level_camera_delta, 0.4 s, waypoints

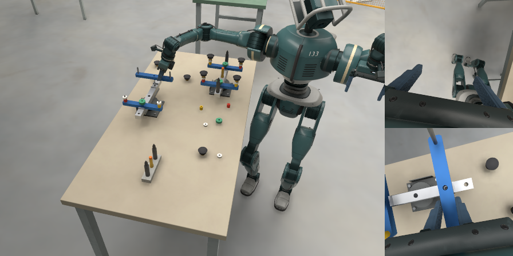R -165 916 1424, -33 94 8, 23 0 97, 28. L 678 721 1010, 0 100 0, -87 0 49, 110. Base. Camera 1065, 0 67 74, 100 -1 0

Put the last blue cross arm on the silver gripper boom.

R498502500500501501472 L500500500 B500500500
